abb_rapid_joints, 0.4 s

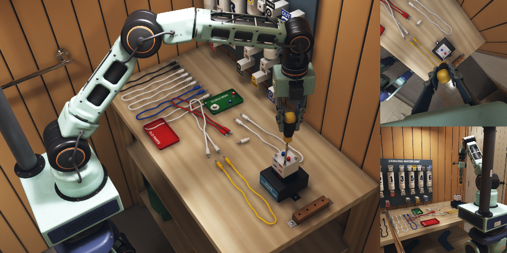R joints 8 38 -25 67 16 78 88, 576 -221 1163, 0 1 -100, 87 -49 0, 28. Torso joints 444. Base. Camera -28 -877 2037, 30 64 -70, 86 -50 -9
MoveAbsJ [8.3,38.2,-24.7,66.7,15.7,78.3,87.8], vmax, fine, tool0;
g_MoveTo 28.1;
Set_torso [444.2];
Set_base [0.0,0.0,0.0];

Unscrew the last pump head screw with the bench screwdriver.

MoveAbsJ [11.3,37.6,-19.1,67.7,12.2,76.6,63.3], vmax, fine, tool0;
g_MoveTo 0.0;
Set_base [-0.1,0.1,0.0];
